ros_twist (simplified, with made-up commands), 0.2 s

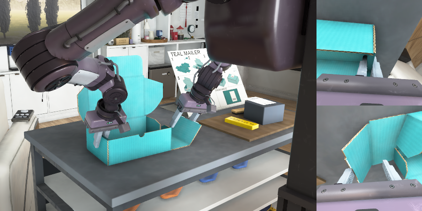R 491 -180 52, 47 14 -87, 10 97 21, 65. L 508 147 52, 45 -4 -89, 10 99 1, 9. Base. Camera -388 679 462, 73 -62 -27, -64 -77 2

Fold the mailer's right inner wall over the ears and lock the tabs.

right_twist: {linear: {x: 0.000, y: 0.000, z: 0.000}, angular: {x: -0.01, y: 0.00, z: 0.00}}
right_gripper: {position: 0.025}
left_twist: {linear: {x: 0.000, y: 0.000, z: 0.000}, angular: {x: 0.00, y: 0.00, z: 0.00}}
left_gripper: {position: 0.006}
cmd_vel: {linear: {x: 0.000, y: 0.000}, angular: {z: 0.00}}
